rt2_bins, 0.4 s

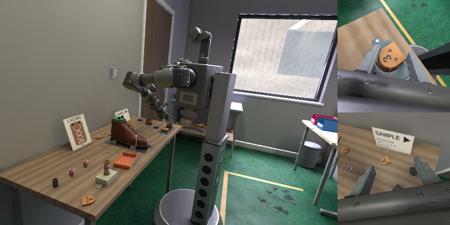R 577 -71 257, 51 43 -74, 64 -76 0, 76. L 318 -120 63, -38 -58 -72, -83 55 0, 53. Base. Camera -401 1191 544, 47 -84 -26, -85 -51 9

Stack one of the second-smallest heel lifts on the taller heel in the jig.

0 128 128 128 128 128 128 78 128 128 121 128 128 128 139 128 128 128
